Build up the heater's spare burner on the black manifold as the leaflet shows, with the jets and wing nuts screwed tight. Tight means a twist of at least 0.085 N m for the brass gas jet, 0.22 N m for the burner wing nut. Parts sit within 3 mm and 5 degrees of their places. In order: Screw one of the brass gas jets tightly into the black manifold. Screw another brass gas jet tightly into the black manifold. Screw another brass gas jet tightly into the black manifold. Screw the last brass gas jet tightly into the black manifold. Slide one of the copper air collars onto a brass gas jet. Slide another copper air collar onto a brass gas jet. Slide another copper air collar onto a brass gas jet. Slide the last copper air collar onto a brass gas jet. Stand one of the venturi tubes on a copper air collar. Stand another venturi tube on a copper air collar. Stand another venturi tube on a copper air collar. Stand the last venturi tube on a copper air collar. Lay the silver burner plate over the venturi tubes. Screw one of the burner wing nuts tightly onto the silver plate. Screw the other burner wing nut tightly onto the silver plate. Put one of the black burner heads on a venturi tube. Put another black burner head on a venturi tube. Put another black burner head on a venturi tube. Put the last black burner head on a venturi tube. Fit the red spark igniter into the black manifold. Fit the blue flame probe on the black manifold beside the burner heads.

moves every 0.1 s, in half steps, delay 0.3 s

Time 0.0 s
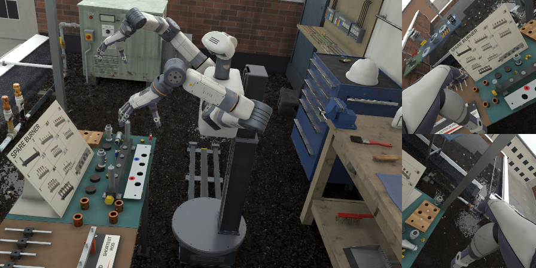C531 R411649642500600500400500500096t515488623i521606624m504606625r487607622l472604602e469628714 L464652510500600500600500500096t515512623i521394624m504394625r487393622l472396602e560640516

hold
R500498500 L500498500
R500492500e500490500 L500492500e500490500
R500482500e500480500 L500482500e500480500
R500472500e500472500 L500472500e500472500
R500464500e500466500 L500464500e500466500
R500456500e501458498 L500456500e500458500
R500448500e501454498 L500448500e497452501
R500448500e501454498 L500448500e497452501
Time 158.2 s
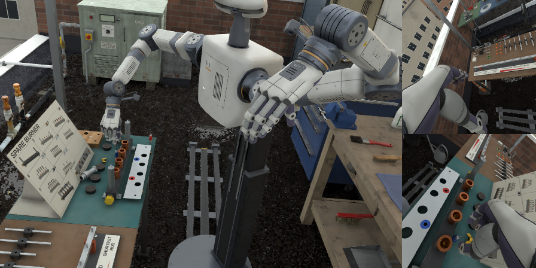C531 R427717580511599505489506401026t515518624i515575625m507543574r490541565l479539559e453626664 L543585402500600500587500550096t515512623i521394624m504394625r487393622l472396602e623574456

R486504485501540491500
R486506485502540489500e488502489
R486508485500540488500
R484510484499538490500
R484514484500538488500
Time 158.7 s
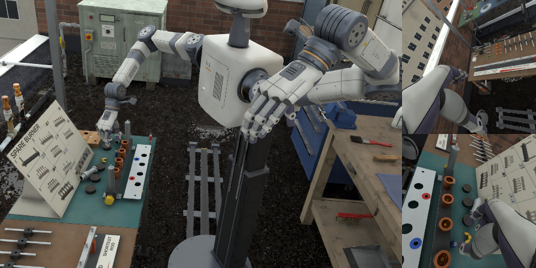C531 R424718576519598501456509411026t515518624i515575625m507543574r490540566l479540559e452627663 L543585402500600500587500550096t515512623i521394624m504394625r487393622l472396602e623574456

R483514481498538487500
R481514480497540489500
R483514481496540491500
R484512479495540493500
R487510483497540494500
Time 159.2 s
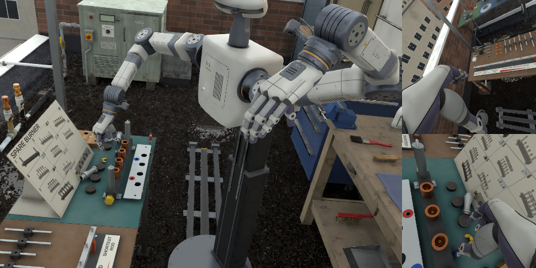C531 R420721571529595492430515431026t515518624i515575625m507543574r490540566l479540559e449630659 L543585402500600500587500550096t515512623i521394624m504394625r487393622l472396602e623574456

R490508485497540494500
R491508488494538494500
R491508488494538494500
R493508489494540494500
R492508486492540493500
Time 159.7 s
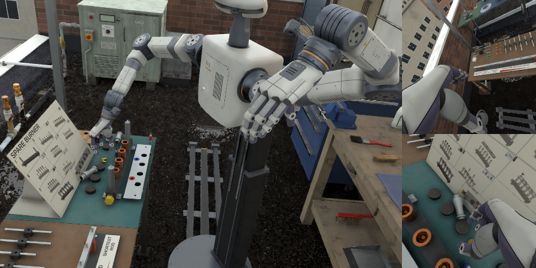C531 R417724566530593478411519459026t515518624i515575625m507543574r490540566l479540559e448635656 L543585402500600500587500550096t515512623i521394624m504394625r487393622l472396602e623574456

R490510485491538495500
R488510481491538495500
R484512479491540495500e496528479
R482514476490540497500e493528475
R481516473490538497500
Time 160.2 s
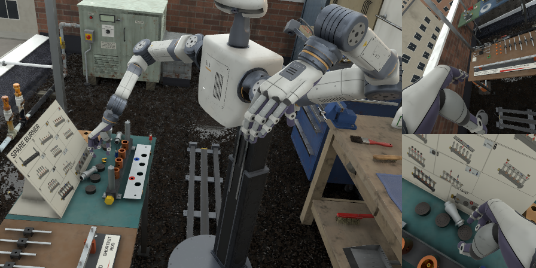C531 R414726562524589462403522491026t515518624i515575625m507543574r490540566l479540559e448641654 L543585402500600500587500550096t515512623i521394624m504394625r487393622l472396602e623574456

R479516472490536497500
R480516475492530498500
R484512479496522500500
R493506489497512501500
hold
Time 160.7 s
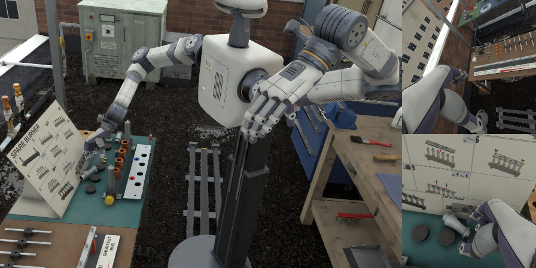C531 R409730555512585448406527522026t515518624i515575625m507543574r490540566l479540559e447650648 L543585402500600500587500550096t515512623i521394624m504394625r487393622l472396602e623574456

hold
hold
R500502500t500505500i500496500
R500508500
R500512500i500496500
R500512500t500502500
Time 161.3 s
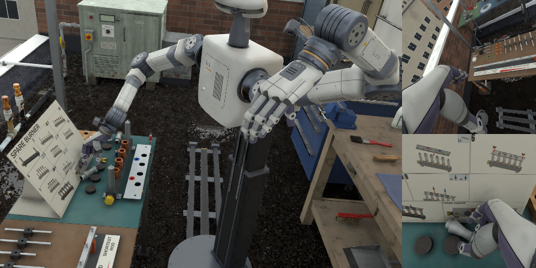C531 R406731552506583445409527531026t515518624i515575625m507543574r490540566l479540559e447653645 L543585402500600500587500550096t515512623i521394624m504394625r487393622l472396602e623574456

R500512500t501507499i501493499m500500498r500500498l500500499
R500512500t500502500i500498500m499500500r500500501l500499500
R500512500t501506499i501493499m500500499r500500499l500500499
R500512500t500497501i500503501m500500502r500500501l500500501
R500512500i499503501
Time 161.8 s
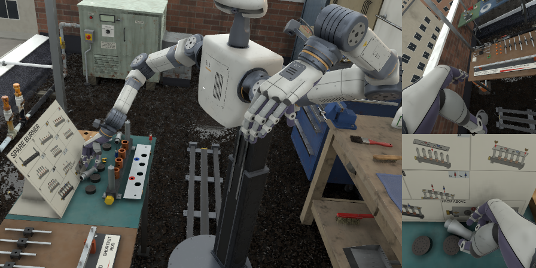C531 R406734552506583445409527531017t515524624i515570625m507543573r490540565l479540559e448655644 L543585402500600500587500550096t515512623i521394624m504394625r487393622l472396602e623574456

R499512502
R499512502l501500500
R500510500
R500510500
R500512500
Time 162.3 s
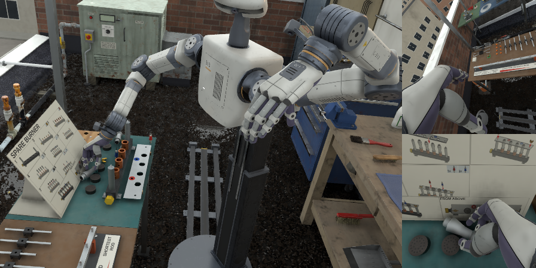C531 R406737552506583445409527531017t515524625i515570626m506543574r490540566l478539560e448656643 L543585402500600500587500550096t515512623i521394624m504394625r487393622l472396602e623574456

R500512500
R500512500
hold
hold
hold
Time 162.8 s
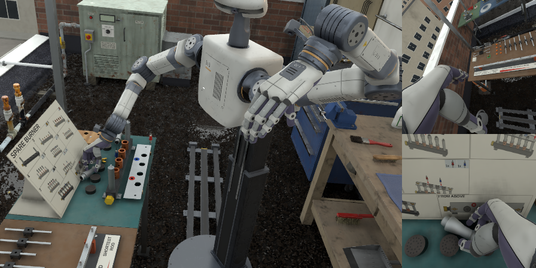C531 R406740552506583445409527531018t515524625i515570626m506543574r490540566l479539559e449658642 L543585402500600500587500550096t515512623i521394624m504394625r487393622l472396602e623574456

Rt500506500i500493500
hold
Rt500506500i501493500
Rt500505500i501493500
Rt500505498i501493498
Rt501516495i502483494m500500497r500500498l500500498
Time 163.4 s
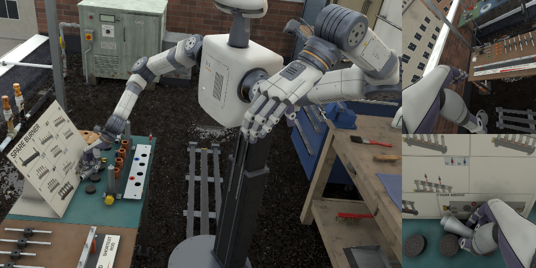C531 R406741552506583445409527531012t515528625i515566626m506543574r490540566l479539559e449658642 L543585402500600500587500550096t515512623i521394624m504394625r487393622l472396602e623574456

Rt502526490i504475489r500500497
Rt503529489i505473488m500500497r500500497l501500497
R500496500t503529489i505473488m500500497r500500497
R500490500m500500497r500500497l501501498
R500482500m500500497r500500497l500500498
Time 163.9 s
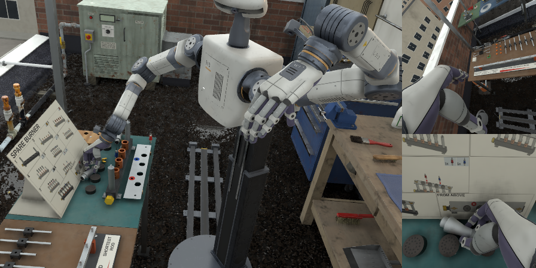C531 R406741552506583445409527531008t515530624i515562625m506543572r490540564l479539558e449658642 L543585402500600500587500550096t515512623i521394624m504394625r487393622l472396602e623574456

R501476498t504528489i504472488m500500497r500500497l500500498
R503466499
R506460501t505528489m500500497r500501497l500501498e493476512
R509458501
R508464498m500500497l500501498
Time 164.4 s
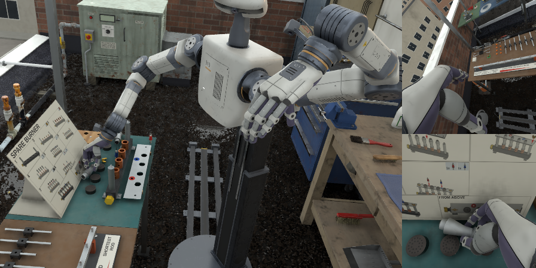C531 R406738552506583445409527531007t514531624i516562626m507544568r490540560l479540554e449657643 L543585402500600500587500550096t515512623i521394624m504394625r487393622l472396602e623574456

R506478501
R503490499t506528489m500501498r500501499l500501499
hold
hold
Rt504528489r499502499
